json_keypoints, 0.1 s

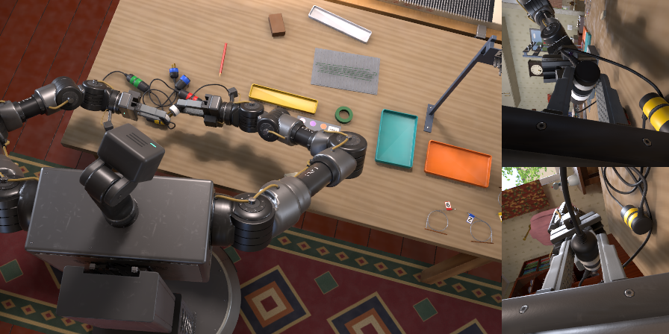R 483 -49 110, 14 98 -15, -6 -14 -99, 29. L 447 8 108, -19 -98 -10, 14 7 -99, 27. Base. Camera -220 -224 1571, 34 -2 -94, 7 -100 5
{"right": {"points": [465.5, -166.3, 127.6, 484.1, -45.4, 134.3, 481.2, -52.2, 85.9]}, "left": {"points": [469.5, 125.5, 119.2, 450.0, 9.9, 84.6, 443.6, 6.6, 130.9]}, "base": [0.0, 0.0, 0.000]}

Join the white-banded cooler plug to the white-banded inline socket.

{"right": {"points": [462.3, -163.7, 127.6, 480.1, -44.8, 120.2, 478.9, -47.6, 100.0]}, "left": {"points": [472.9, 121.9, 119.1, 451.7, 5.3, 97.8, 448.9, 3.9, 117.6]}}
